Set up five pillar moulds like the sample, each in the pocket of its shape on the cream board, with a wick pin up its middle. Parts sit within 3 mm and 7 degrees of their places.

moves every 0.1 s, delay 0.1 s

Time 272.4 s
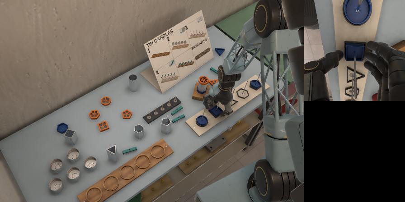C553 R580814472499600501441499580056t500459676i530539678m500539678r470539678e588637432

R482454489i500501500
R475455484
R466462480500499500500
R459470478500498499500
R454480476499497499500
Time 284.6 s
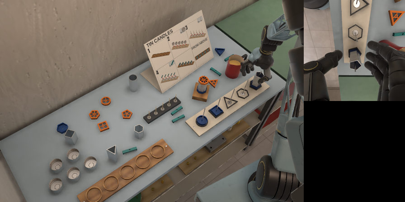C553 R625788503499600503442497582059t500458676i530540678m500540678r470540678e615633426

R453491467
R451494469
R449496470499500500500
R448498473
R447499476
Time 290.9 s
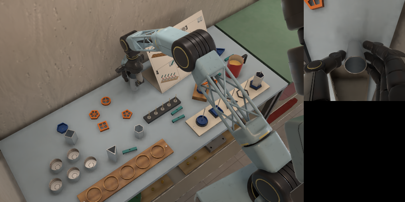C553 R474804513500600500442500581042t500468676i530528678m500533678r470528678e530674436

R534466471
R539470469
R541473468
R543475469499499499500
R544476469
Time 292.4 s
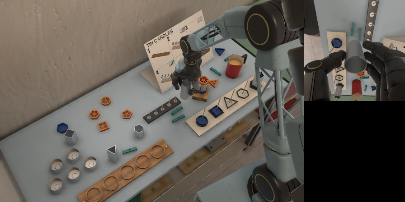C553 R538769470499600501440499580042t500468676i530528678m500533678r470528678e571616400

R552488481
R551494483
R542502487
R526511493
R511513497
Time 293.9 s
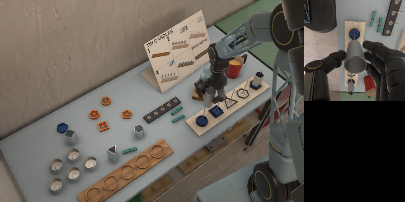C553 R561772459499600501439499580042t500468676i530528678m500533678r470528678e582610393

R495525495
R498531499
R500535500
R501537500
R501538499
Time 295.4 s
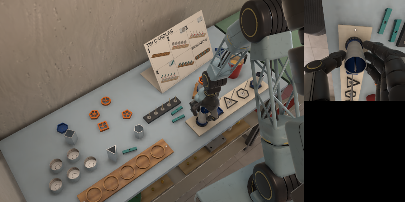C553 R560805457499600502439498580042t500468676i530528678m500533678r470528678e573628419

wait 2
R501500500t500502500m500497499
Rt500499500m500499500
Ri500501500m500501500r500501500
Rt500499500m500501500
Rt500499500i500502500m500501500r500502500
Rt500498500i500502500m500502500r500502500
Rt500495500i500506500m500505500r500506500
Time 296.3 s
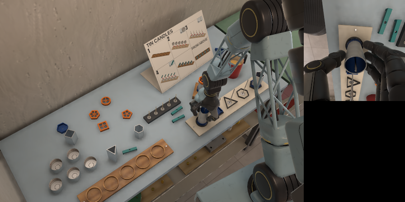C553 R560805457499600502439498580045t500466676i530529678m500534679r470529678e573628419

Rt500494500i500508500r500508500
Rm500503499
Rm500500499
hold
Rm500499500
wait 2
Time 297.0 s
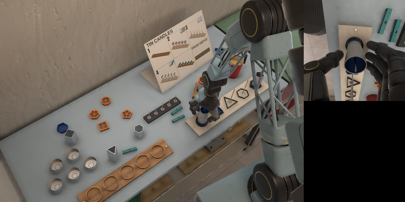C553 R560805457499600502439498580054t500460676i530537678m500538678r470537678e573628419

R499491500
R496481498
R488469492
R478463485
R466466479500499500500
R458473475500498500500
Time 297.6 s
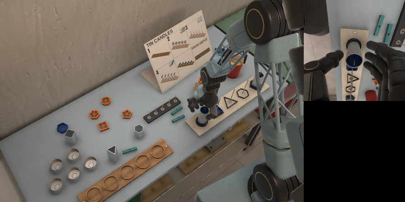C553 R556795454499600502439497579054t500460676i530537678m500537678r470537678e573620409

R453483473499497500500
R450488472499496500500
R448494473499496500500
R447496475500495500500
R446499477500494500500e471504485
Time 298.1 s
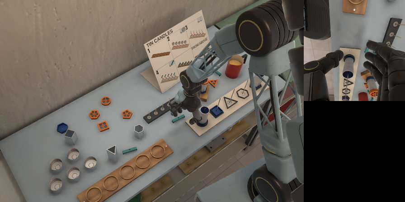C553 R529786440499600502435498576054t500460676i530537678m500537678r470537678e560615393

R446501478500493500500
R445503479499492500500
R445503482499492500500
R444503484500491500500
R444504485500491500500
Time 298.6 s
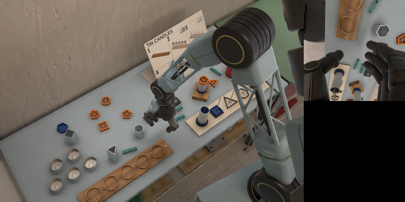C553 R504786431500600501426499568054t500460676i530537678m500537678r470537678e548618389

R443504487500491501500
R443504490500491501500
R443503492500491500500
R442503493500491500500
R442503495499491500500
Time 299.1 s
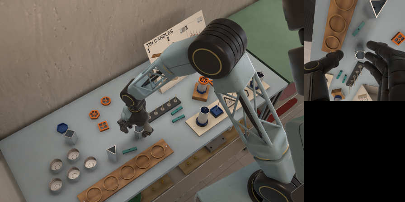C553 R473788425500600501416500554054t500460676i530537678m500537678r470537678e530628388

R442503497499491501500
R442503499500491501500
R442504501500492501500
R442504503500493500500
R443505505500494501500
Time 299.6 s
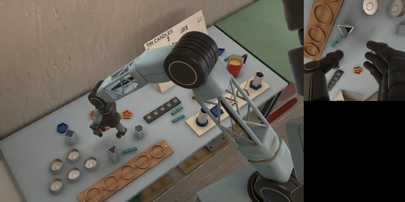C553 R443790425500600500409500541054t500460676i530537678m500537678r470537678e516641391

R443506507500494501500
R444507508500495501500
R444509510500496501500
R445511511501497501500
R448514512501497501500
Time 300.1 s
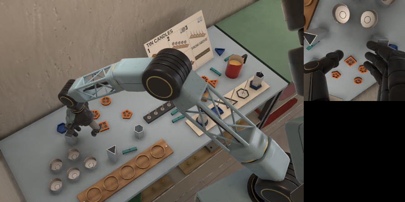C553 R414793430501600499405501533054t500460676i530537678m500537678r470537678e501662394

R454518511
R468520509
R483519505
R494511502
hold
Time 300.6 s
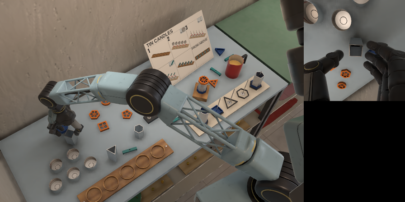C553 R398801434501600500405501531054t500460676i530538678m500537678r470537678e492680396

hold
R501500500
hold
hold
R501505500t500501500i500498500m500499500r500499500
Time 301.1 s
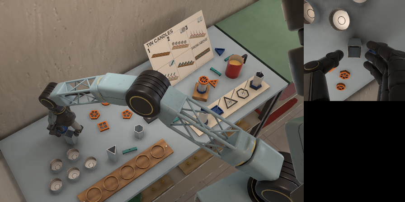C553 R397802434500600500405500531054t500460676i530538678m500537678r470537678e492680396

R500512500i500499500
R500520500t500504500i500498500m500498500r500498500
R500522500t500503500i500498500m500498500r500498500
R501521500500499500500m500499500
R500516501m500499500
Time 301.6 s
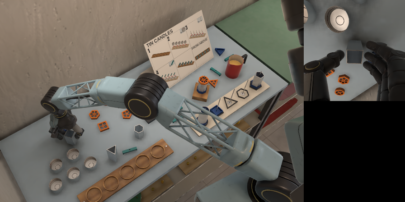C553 R397810434500600500405500531049t500463676i530536678m500536678r470536678e491684396

R500510500m500499500r500499500
R500503500
hold
Rt500502500i500498500m500499500r500499500
Rt500505500i500495500m500495500r500495500
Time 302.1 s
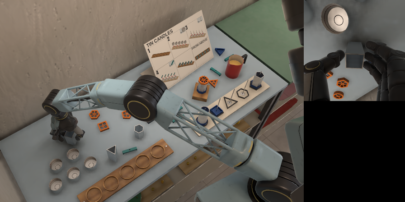C553 R397813434500600500405500530048t500463676i530535678m500535678r470535678e490687397

hold
Rt500505500i500495500r500495500
Rt500505500i500495500m500496500r500495500
Rt500501500i500499500m500499500r500499500
Rt500504499i500499500m500498500r500499500
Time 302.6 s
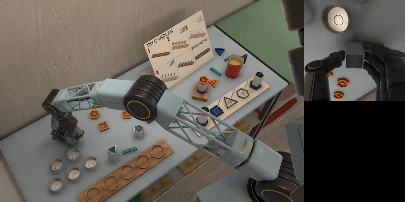C553 R397813434500600500405500530038t500469676i530528678m500530678r470528678e490687397

hold
Rt500505499i500498500m500496500r500498500
Rm500496499
Rm500495499
Ri500498500r500499500
Rr500499500
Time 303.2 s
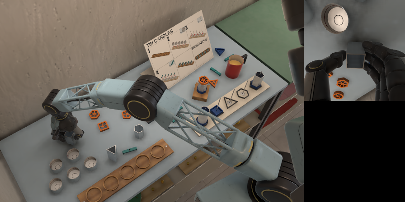C553 R397813434500600500405500530036t500471675i530526678m500530678r470526678e490687397

Rm500494499
R502495500
R504486501
R514476504
R529471507500501500500
R542470511
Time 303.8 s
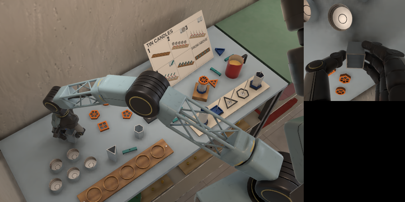C553 R401807435500600500405500530036t500470676i530525678m500530678r470526678e492682397

R551472513499502500500
R554477513499503500500
R556480514500504499500
R557483513500504499500
R557484513499505499500
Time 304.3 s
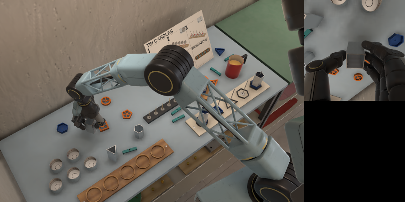C553 R427795441499600501406499534036t500470676i530525678m500530678r470526678e507658400

R558485514499506499500
R558486514500506499500
R558487514500507499500
R558487514500507499500
R558487515499508499500
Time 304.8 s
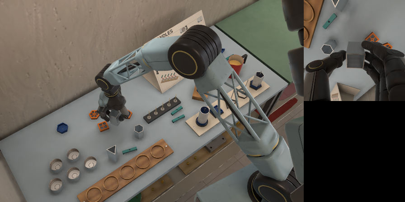C553 R456789447499600501410499544036t500470676i530525678m500530678r470526678e524641401

R557487514499508499500
R558487514499508499500
R558487514500508500500
R558487513500509500500
R558488513500509499500
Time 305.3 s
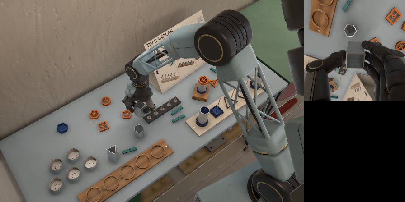C553 R485782453499600500417499556036t500470676i530525678m500530678r470526678e541629401

R557488514500508499500
R558488514500508499500
R558487514499508499500
R558487513499508499500
R557487514500508500500
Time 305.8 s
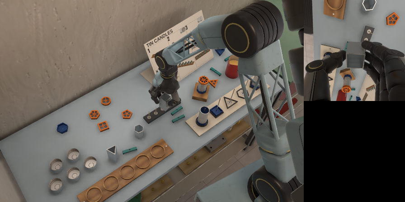C553 R514776460500600500426500568036t500470676i530525678m500530678r470526678e557620400

R558487514500508500500
R558488513500507499500
R558488513500506499500
R557489514500506499500
R559489514500505500500e522494496
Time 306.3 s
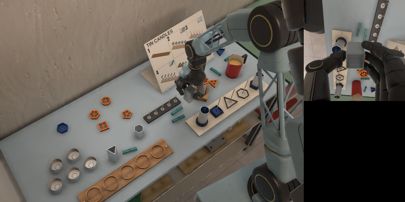C553 R543770466500600500435499576036t500470676i530525678m500530678r470526678e571614397

R559492514499504500500
R558493513500504499500
R558497513500503499500
R556502513500502499500
R545508511
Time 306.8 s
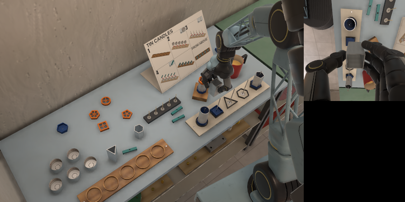C553 R573767472500600500441500580036t500470676i530525678m500530678r470526678e583612396

R528515507
R512515503
hold
hold
hold
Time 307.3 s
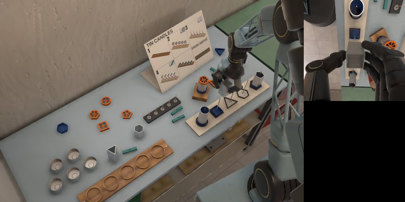C553 R583772475500600500441500581036t500470676i530525678m500530678r470526678e587614402

hold
R497503497501500500500
R494507495502500501500
R491513493
R492518494501500501500
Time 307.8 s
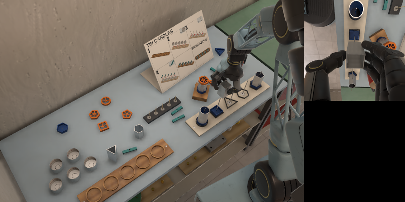C553 R582774473500600502441498581036t500470676i530525678m500530678r470526678e587614402

R495525496
R499530498501500500500
R501535499
R500537500
R500538500
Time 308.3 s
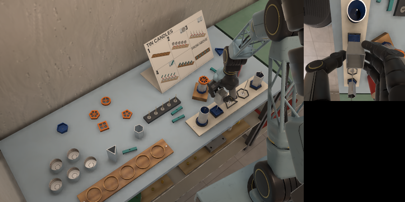C553 R580788472499600502441498581036t500470676i530525678m500530678r470526678e585619410

R500537500
R500532500
R500525500
R501518499
R501512499
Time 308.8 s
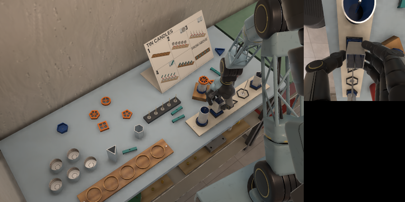C553 R580804472499600502441498581036t500470676i530525678m500530679r470526678e584629423

R500510499
R500508500
R500505500
hold
hold
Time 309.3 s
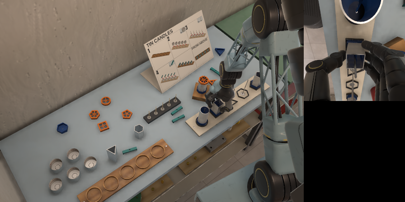C553 R580808472499600503441497581036t500470676i530525678m500530678r470526678e584633427

Rt500502500m500497499
Rt500501500m500499500
Rt500499500i500501500m500501500r500501500
hold
Rt500498500i500502500m500501500r500502500
Rt500498500i500502500m500501500r500502500
Rt500495500i500506500m500505500r500506500
Rt500495500i500508500r500507500
Rm500503499
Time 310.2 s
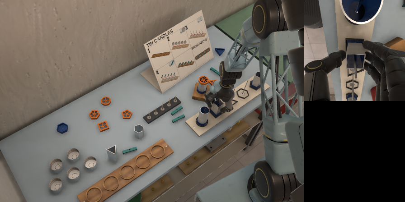C553 R580809472499600503441497581044t500467676i530529678m500534679r470530678e584633427

Rm500500499
hold
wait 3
R500491500t500496500i500503500m500503500r500504500
R498481499t500493500i500507500m500506500r500507500
R493466497t500490500i500509500m500509500r500510500
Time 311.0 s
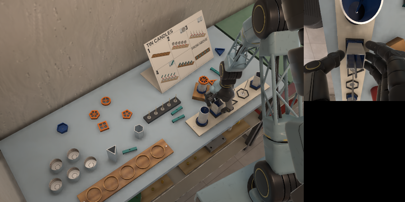C553 R580808472499600502441498581049t500463676i530535678m500535678r470535678e584632426

R487458494
R475456489
R465462484i500502500
R455472481
R450482481499500500500
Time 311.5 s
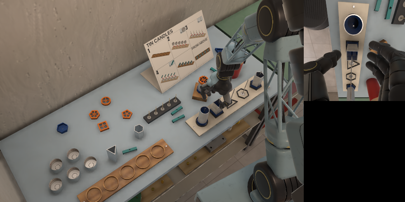C553 R571789468499600503441497581066t500454676i530544678m500544678r470544678e580620410

R446491483
R444498485499501500500
R443503486
R443506488499501500500
R444509491
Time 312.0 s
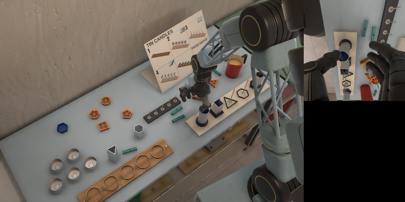C553 R544784460500600502442498581067t500454676i530544678m500544678r470544678e566618401

R444511494500501500500
R443512497500501500500
R443512499499502501500
R444512502
R445513505e464521503
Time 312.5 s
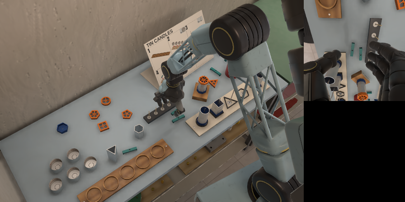C553 R515790458500600501444499583067t500454676i530544678m500544678r470544678e548625402

R444514507500501500500e463524503
R445515509e465526505
R447517512
R449519514
R449523514
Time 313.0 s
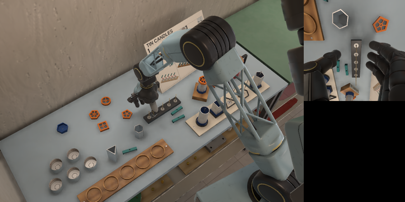C553 R488797462501600500445501583067t500454676i530544678m500544678r470544678e531638405

R452527515500501501500
R460532515
R468535514
R481532509
R492525504
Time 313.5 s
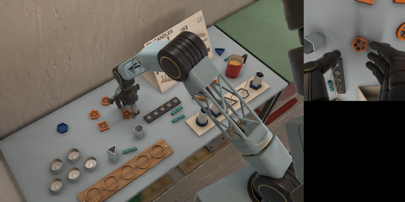C553 R466811470501600499446501584067t500454676i530544678m500544678r470544678e516657411

R499513501
hold
hold
R501500500
hold
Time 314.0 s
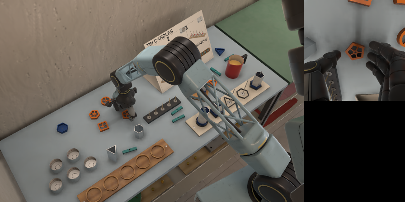C553 R463818471500600499446500584067t500454676i530544678m500544678r470544678e514663413

hold
R500504500t500502500i500498500m500499500r500498500
R501508501i500499500r500499500
R501511501t500504500i500498500m500498500r500498500
R501509501t500502500r500498500
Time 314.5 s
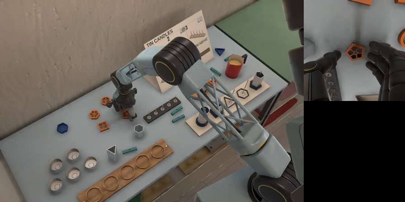C553 R464820471500600500446500584066t500454676i530543678m500544678r470544678e514664414

R500505500t500503500i500498500
R500502500t500501500i500499500m500499500
Rt500500499
Rt500503500i500497500m500497500r500497500
Rt500505500i500495500m500495500r500495500
hold
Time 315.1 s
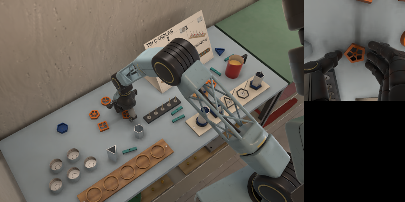C553 R464822471500600500446500584061t500457676i530542678m500542678r470542678e513665415

Rt500505500i500495500m500495500r500495500
Rt500504500i500495500m500495500r500495500
Rt500501500i500499500m500501500r500500501
Rt500503500i500499500m500499500r500499500
hold
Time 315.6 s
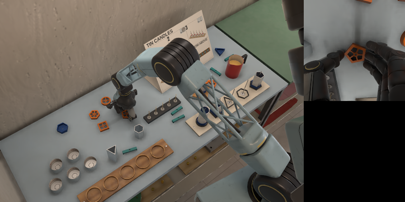C553 R464822471500600500446500584052t500463676i530536678m500538678r470536678e513665415

Rt500504500i500499500m500496500
Ri500498500r500499500
Rr500498500
Rt500503499
Ri500499500r500498500
R501499500t500504499i500499500
R501492500
R503481500m500494500
R510467500
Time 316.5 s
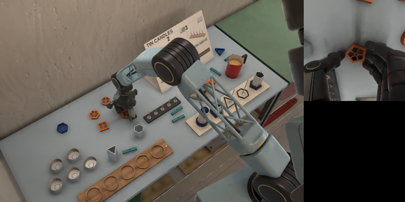C553 R464821471500600500446500584050t500465676i530534678m500538678r470534678e513665415

R520458500
R532457502500501500500
R541461503
R549469503500502499500
R552474503500503499500
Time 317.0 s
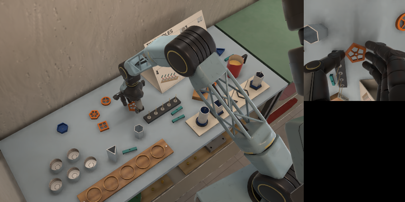C553 R475803471499600500446499584050t500465676i530534678m500538679r470534678e524648411

R555479504499503499500
R556482505499503500500
R557486507499504500500
R557488507500505499500
R557489508500506499500
